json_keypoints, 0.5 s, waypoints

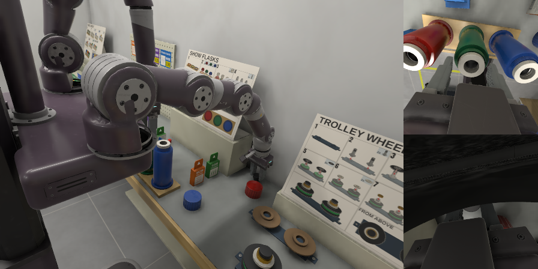R 640 -195 33, 20 1 -98, -1 -100 -1, 34. L 290 117 205, 0 0 -100, -4 -100 0, 62. Base. Camera -94 -564 598, 63 63 -46, 74 -66 10
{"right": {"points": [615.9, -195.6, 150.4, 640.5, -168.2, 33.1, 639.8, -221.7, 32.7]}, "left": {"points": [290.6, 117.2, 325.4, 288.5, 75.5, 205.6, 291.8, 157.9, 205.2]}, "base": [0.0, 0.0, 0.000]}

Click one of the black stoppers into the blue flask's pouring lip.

{"right": {"points": [553.7, -202.1, 228.5, 578.2, -180.6, 111.0, 577.0, -224.6, 110.9]}, "left": {"points": [317.3, 185.8, 368.1, 315.2, 144.4, 248.2, 318.5, 226.8, 248.1]}, "base": [0.0, 0.8, 0.000]}
